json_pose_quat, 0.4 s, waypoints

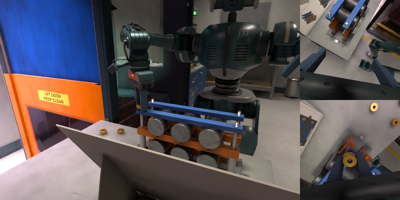R 543 -205 203, -1 1 -100, -61 -80 0, 31. L 384 227 304, 17 -53 -83, -95 -31 0, 110. Base. Camera 1044 106 417, -83 -46 -31, -48 88 -2
{"right": {"position": [0.543, -0.205, 0.203], "rotation": [0.003, -0.948, 0.319, 0.005], "gripper": 0.031}, "left": {"position": [0.384, 0.227, 0.304], "rotation": [0.169, 0.775, -0.562, 0.234], "gripper": 0.110}, "base": [0.000, 0.000, 0.000]}

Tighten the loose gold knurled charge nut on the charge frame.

{"right": {"position": [0.540, -0.205, 0.202], "rotation": [0.001, -0.880, 0.475, 0.009], "gripper": 0.000}}
